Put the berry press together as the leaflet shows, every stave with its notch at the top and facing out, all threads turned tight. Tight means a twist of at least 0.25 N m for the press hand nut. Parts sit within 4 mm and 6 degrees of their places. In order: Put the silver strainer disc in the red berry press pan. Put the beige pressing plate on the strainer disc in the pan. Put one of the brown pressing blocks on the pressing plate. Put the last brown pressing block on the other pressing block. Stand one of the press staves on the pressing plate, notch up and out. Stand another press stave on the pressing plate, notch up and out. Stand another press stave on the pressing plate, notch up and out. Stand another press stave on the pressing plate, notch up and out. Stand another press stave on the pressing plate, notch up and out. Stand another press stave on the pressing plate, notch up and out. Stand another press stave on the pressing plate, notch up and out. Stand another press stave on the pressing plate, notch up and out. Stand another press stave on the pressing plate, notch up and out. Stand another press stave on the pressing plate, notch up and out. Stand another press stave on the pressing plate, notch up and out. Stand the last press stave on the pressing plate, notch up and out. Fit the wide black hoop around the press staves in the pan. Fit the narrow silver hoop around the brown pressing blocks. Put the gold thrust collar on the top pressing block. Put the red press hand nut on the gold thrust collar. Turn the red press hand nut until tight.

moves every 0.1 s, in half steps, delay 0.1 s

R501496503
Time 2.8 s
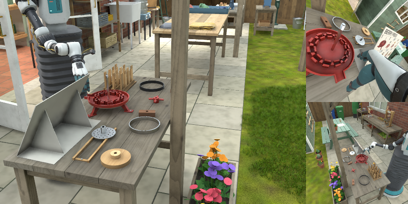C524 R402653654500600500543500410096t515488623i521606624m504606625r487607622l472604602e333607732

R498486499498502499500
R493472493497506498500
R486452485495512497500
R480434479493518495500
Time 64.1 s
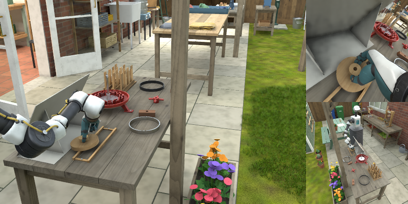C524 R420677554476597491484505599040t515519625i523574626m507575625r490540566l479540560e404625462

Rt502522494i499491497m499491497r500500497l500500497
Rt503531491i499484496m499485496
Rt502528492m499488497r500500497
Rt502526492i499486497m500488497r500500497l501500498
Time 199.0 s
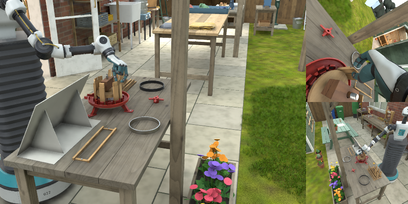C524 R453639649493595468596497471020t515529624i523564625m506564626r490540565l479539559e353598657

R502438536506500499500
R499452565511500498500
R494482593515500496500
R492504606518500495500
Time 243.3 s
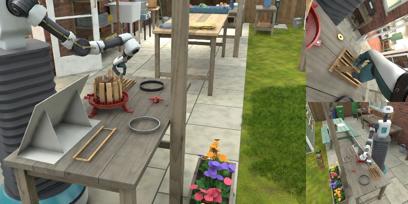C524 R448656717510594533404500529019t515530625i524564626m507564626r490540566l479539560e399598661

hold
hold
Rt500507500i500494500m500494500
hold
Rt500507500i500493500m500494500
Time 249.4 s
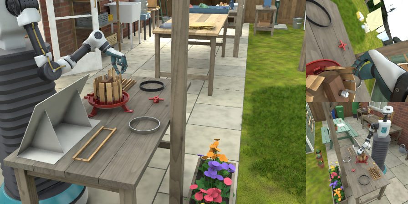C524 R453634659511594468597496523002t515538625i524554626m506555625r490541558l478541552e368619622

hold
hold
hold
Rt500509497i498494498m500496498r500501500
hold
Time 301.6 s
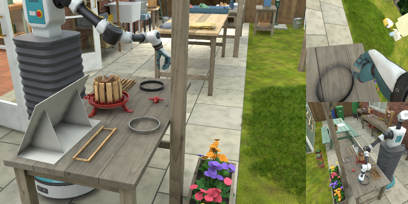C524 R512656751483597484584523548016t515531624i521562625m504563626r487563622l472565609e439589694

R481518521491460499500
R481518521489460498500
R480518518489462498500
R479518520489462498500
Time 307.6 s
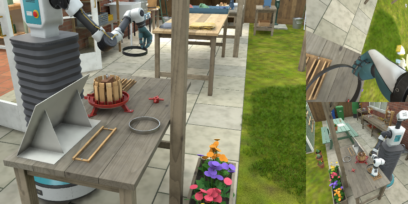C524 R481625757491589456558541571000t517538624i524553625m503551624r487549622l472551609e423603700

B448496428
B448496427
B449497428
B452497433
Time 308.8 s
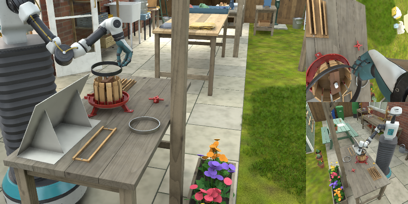C524 R455625665474589463581541543000t516538624i523553625m503552624r487549622l472551609e383604641

hold
hold
Rt499529486i496484492m502492496
hold
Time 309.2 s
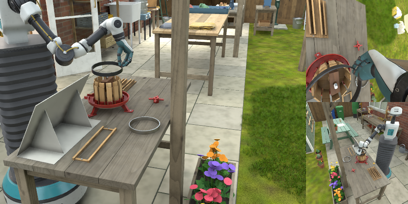C524 R455625664475589463581541543000t516538624i523552625m503552624r487549622l472551609e383604641

hold
R497512501i495484492m500492496
R496528499
R494536498
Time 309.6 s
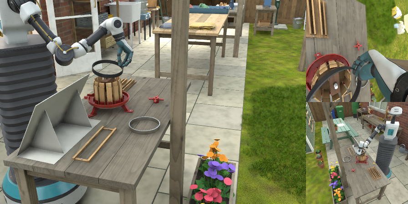C524 R455627665474589463580541543000t514539624i522552624m505553625r487549622l472551609e382605640

R496532499t503528487i500486494
R496520499
hold
hold
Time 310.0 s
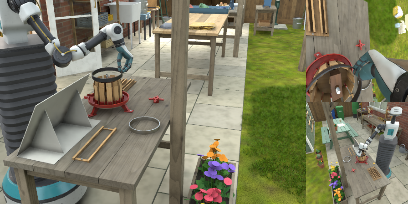C524 R454633664474589463581541543000t515538624i520553625m505553625r487549622l472551609e380606640

hold
hold
R498496503493500503500
R499496504489500505500
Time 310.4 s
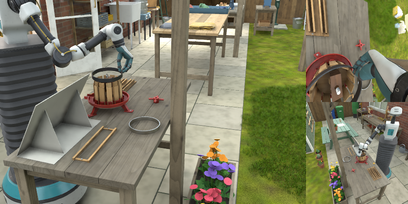C524 R454633664474589463581541543000t515538624i520553625m505553625r487549622l472551609e380606642

R500496507487500505500
R498496506487498505500
hold
R496496502496500502500
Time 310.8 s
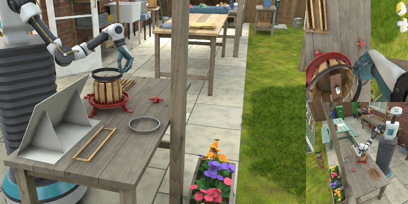C524 R455633665472585455579547540000t515538624i520553625m505553625r487549622l472551609e381607649

hold
hold
hold
hold
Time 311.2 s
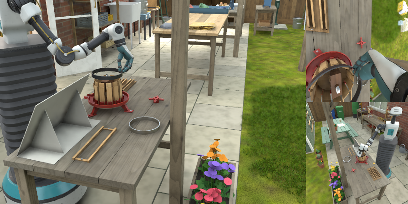C524 R454633665472585455579547539000t515538624i520553625m505553625r487549622l472551609e381607649

R499510502501498503500
R499524502501498506500
R497532501499498504500
R499532502
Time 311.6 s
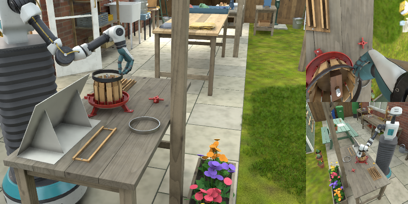C524 R455638665471584455578549540000t515539624i520553625m505553625r487549622l472551609e380608649

R501526503497500505500
R502520504497500508500
R505514506494500508500
R505512506494500508500
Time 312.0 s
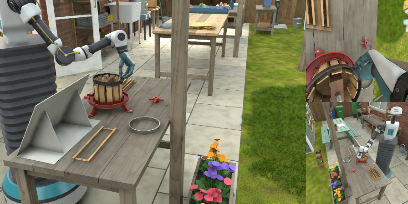C524 R456644665468582453576552539000t515538624i520553625m505553625r487549622l472551609e381608653

R503510507494500508500t503529486m500491495
R501508503496500509500
R499510502496500509500
R499508502494498508500
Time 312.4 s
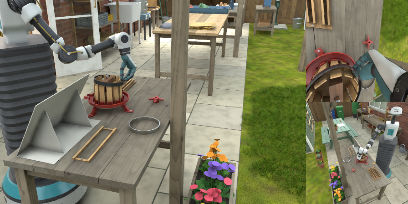C524 R456647666463579451572558538000t515538624i520553625m505553625r487549622l472551609e383607657

hold
R499496502
hold
hold
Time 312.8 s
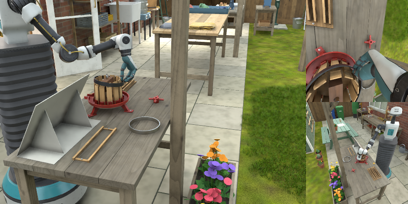C524 R456648666462577449571560537000t515538624i520553625m505552625r487549622l472551609e384606659

hold
R491498496
R483498493
R483498493
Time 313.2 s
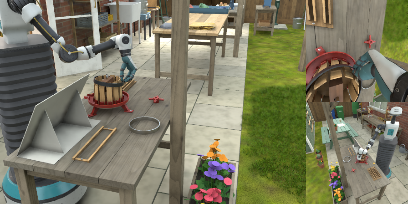C524 R455648665462577449571560537000t515538624i520553625m505553625r487549622l472551609e383607657

R488496497501502498500
R492496497501502498500
R492496497502500497500
R491498496503500495500
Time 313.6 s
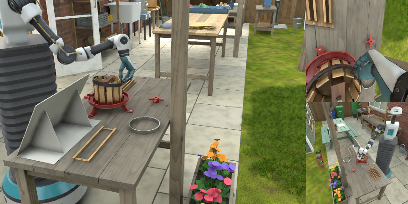C524 R455648665463579450572558538000t515539624i520554625m505553625r487549622l472551609e381608656

R489498498505500493500
R492502497503500495500
R499502502502500497500
R502510504
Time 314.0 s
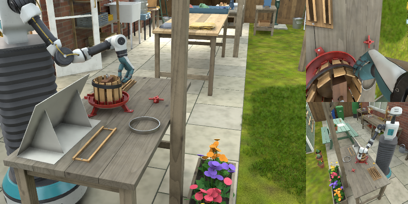C524 R454649664468582453575552540000t516539624i520553625m505553625r487549622l472551609e379609652

R504514505499500502500
hold
hold
hold
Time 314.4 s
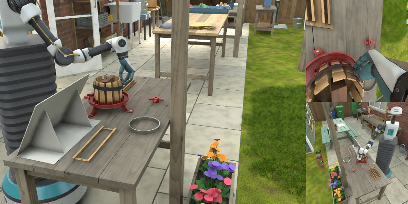C524 R455652665467582453575553540000t516539624i520553625m505553625r487549622l472551609e379610653

R497496501
hold
hold
hold
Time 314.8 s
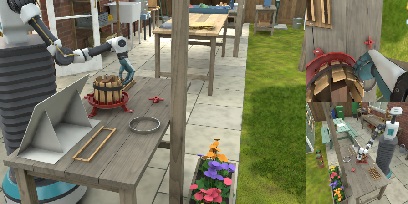C524 R455652665467582453575553540000t516539624i520553625m505553625r487549622l472551609e379610653

hold
Rt502525489i500488495
R497496501t501520491i500490496m500492496
R497498501t501517493i500492497m499493497
R497502501498500503500t500516494i499493497m499494497
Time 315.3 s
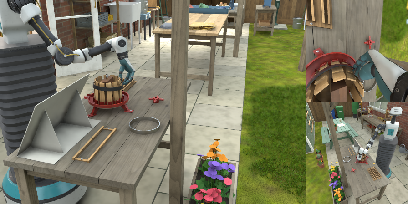C524 R455652665467582453575553540000t516538624i521554625m505553625r487549622l472551609e379610653

R498510503497500505500t500515495i499494498
R499518504495500507500t499514495i500494498m501496498
R498524503
R498526503498500503500t499514495
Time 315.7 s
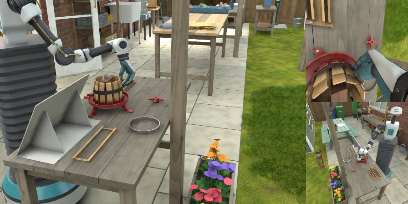C524 R455655665465580451573556539001t516537625i521554625m504552624r487549622l472551609e380609656

R497524501498500503500t498513495m500496498
R496520499
R494518501t499512496
R494516501
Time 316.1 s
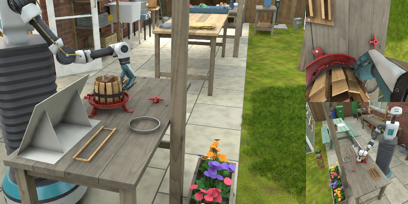C524 R455660665463579451572557538001t516537624i521554625m504552624r487549622l472551609e380609658

R496510499i499495498
Rm500498499
hold
hold
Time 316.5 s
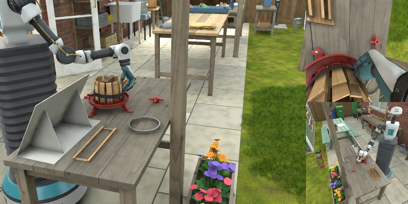C524 R455662665463579451572558538001t515536625i520553625m504551624r487549622l472551609e380609659

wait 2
R497502501501500498500t500508497i500498499m500499500
R499500502t500502500i500499500m500499500
R503496502t500499500i500502500m500502500r500502500l500502500
R505492503t500497500i500504500m500505500r500504500l500504500
R507486505t499495499i500508500m500509500r500510500l500509500
R507478507t499495499m500509501r500514501l500512500
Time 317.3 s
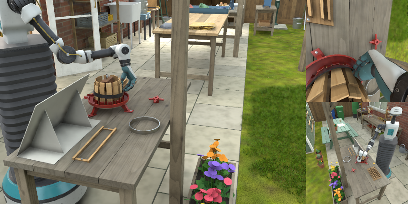C524 R456662666463579451572558538007t516532625i520555625m504554624r487551622l472553609e381608659

R512472511i500506500r500510500l500509500
R518470512t499499499m500504501l500506500
R528460516t500502500i501502501m500502501
R534452518
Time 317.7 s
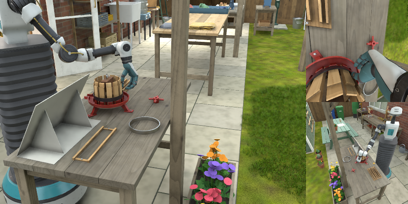C524 R459657668463579451573557538018t515529624i520562625m504561625r487562622l472564609e385605662

R529456518
R520468514t500501500
R510480507
hold
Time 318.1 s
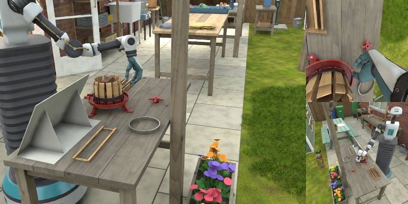C524 R465650671463579451573557538017t515531624i521563626m504562625r487562622l472565609e390601666

hold
hold
hold
hold
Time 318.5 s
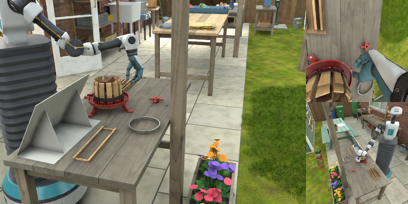C524 R466649671463579451573557538016t515531624i521563626m504562625r487562622l472565609e390601666

hold
hold
hold
hold
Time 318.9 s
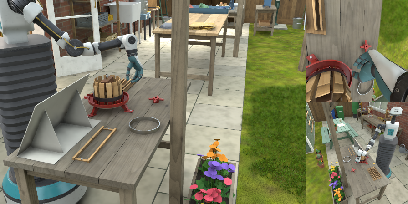C524 R466649671463579451573557538016t515531624i521563626m504562625r487562622l472565609e390601666

hold
hold
hold
hold
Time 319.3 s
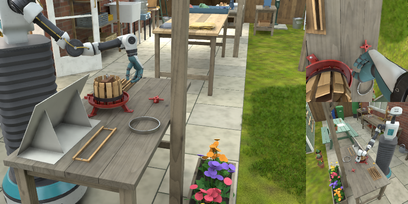C524 R466649671463579451573557538016t515531624i521563626m504562625r487562622l472565609e390601666

hold
hold
hold
hold
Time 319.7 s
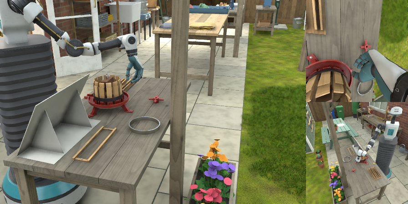C524 R466649671463579451573557538016t515531624i521563626m504562625r487562622l472565609e390601666

hold
hold
hold
R497482501
R497464501
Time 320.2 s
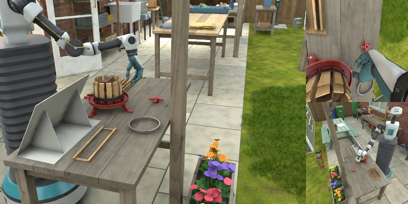C524 R466649671463579451573557538016t515531624i521563626m504562625r487562622l472565609e390601666

R497444501
R497434501
R497440501
R497456501
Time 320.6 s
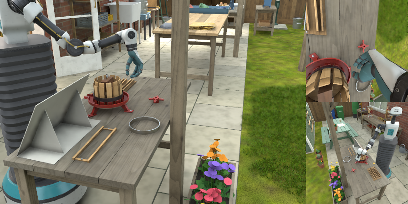C524 R466638671464579451573557538016t515531624i521563626m504562625r487563622l472565609e392599665

R497474501
hold
hold
hold
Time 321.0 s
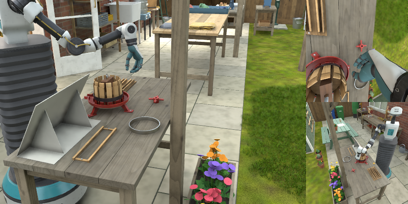C524 R466634671463579451573557538016t515531624i521563626m504562625r487563622l472565609e392599665

B499498503
B497492511
B494484522
B491476533
B489470542
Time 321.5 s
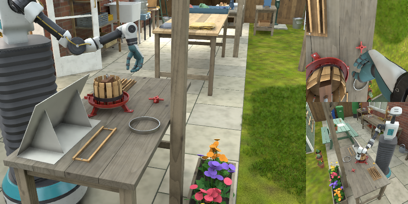C524 R467634674466579449571557541016t515531624i521563626m504562625r487563622l472565609e396599664

B487465549
B486462552
B486460554
B487462552
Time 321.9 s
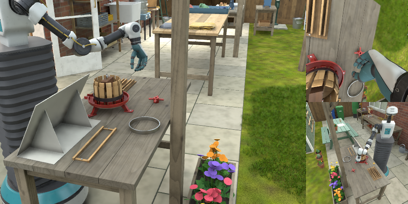C524 R474634681473579445564557551016t515531624i521563626m504562625r487563622l472565609e404599662

B488466548
B490471541
B492478531
B495486520
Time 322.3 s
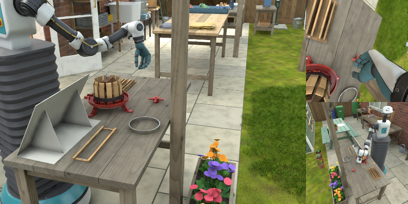C524 R478634689481579442557557559016t515531624i521563626m504562625r487563622l472565609e411599661

hold
hold
hold
R507506483501494498500 B500499501
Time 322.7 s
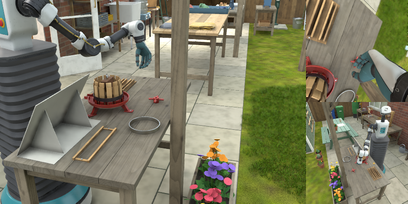C524 R478634692482579441555557561016t515531624i521563626m504562625r487563622l472565609e412599662

R519518458504488498500
R532530432507482497500
R538536420509478497500
R536538416509476497500
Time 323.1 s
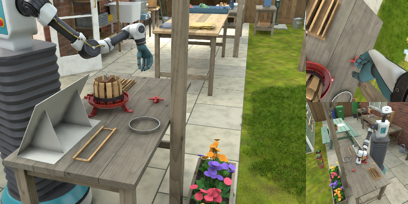C524 R484639682489581442550555567016t515531624i521563626m504562625r487563622l472565609e414601648

R533540413511474495500
R527540412511474495500
R521542405509474497500
R513540403509474497500
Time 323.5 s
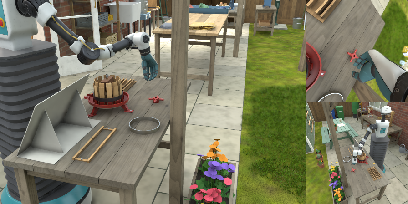C524 R492649664502585447537548579016t515531624i521563626m504562625r487563622l472565609e416599626

R507540401509476497500
R497540401510476500500
R489540403510474500500
R482540405510474500500
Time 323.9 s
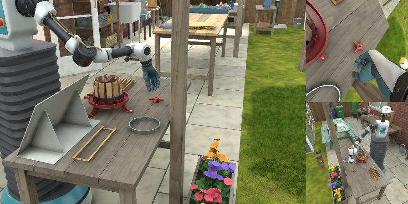C524 R493658643512588455522542588016t515531624i521563626m504562625r487563622l472565609e416591603

R480542406510476500500
R479546410509478501500
R480548423509480501500
R485548451507486500500
